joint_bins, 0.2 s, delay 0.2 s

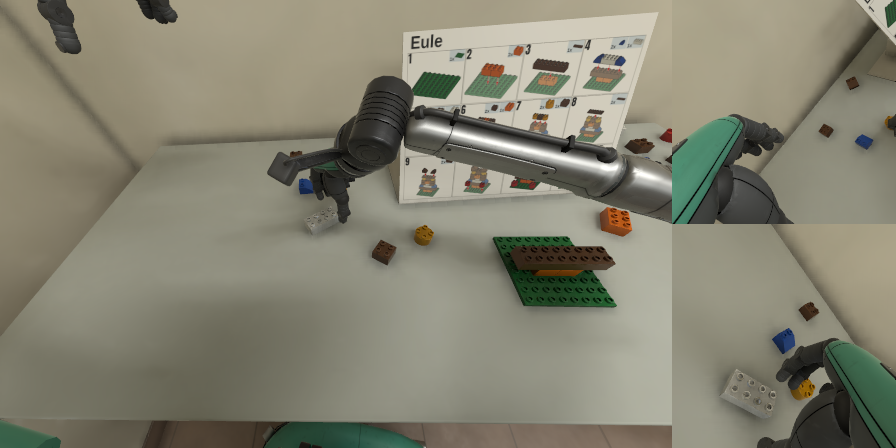R joints 99 21 -81 104 57 -72 46, 523 98 63, 0 -1 -100, 78 62 0, 57, tips 15 11 124, 23 83 126, 6 83 125, -9 40 66, -21 39 59. L joints 122 70 -58 106 91 -99 27, 498 300 333, 0 -1 -100, -99 17 0, 96, tips 15 12 123, 21 -106 124, 4 -106 125, -13 -107 122, -28 -104 102. Torso joints 116. Base. Head 11 33. Camera 219 17 379, 62 16 -77, 18 -98 -6

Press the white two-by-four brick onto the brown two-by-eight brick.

128 124 127 124 127 129 125 152 128 128 128 128 128 128 128 128 128 128 128 128 128 128 128 128 128 128 128 128 128 128 255 128 128 128 128 128 128 128 128 128 128 128 128 128 128 128 128 128 128 128 128 128
